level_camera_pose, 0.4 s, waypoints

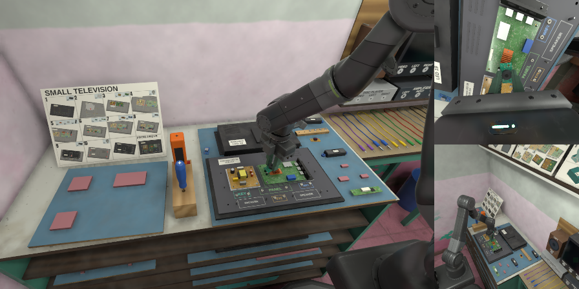R 193 545 519, 1 100 0, 53 0 -85, 20. Base. Camera 637, 0 66 75, 100 0 0
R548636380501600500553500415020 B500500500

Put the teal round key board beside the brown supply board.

R527636365500600500525500403000
